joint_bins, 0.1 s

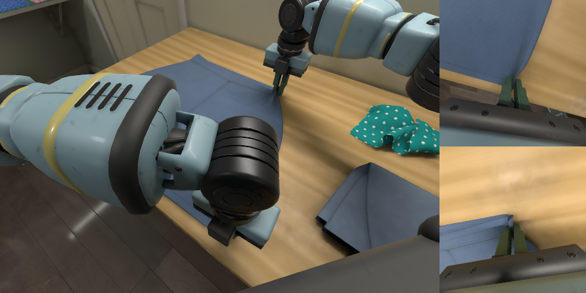R joints 128 32 -99 53 97 -86 69, 681 -321 801, 0 0 -100, -75 -66 0, 7. L joints 131 1 -95 115 94 -84 68, 322 -63 804, 0 1 -100, -71 -70 -1, 7. Torso joints 279. Base. Head -14 52. Camera 225 -19 1173, 60 -15 -78, -25 -97 0

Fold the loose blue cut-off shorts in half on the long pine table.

129 126 129 125 128 126 126 6 131 130 131 127 133 126 125 5 129 128 128 128 128 128
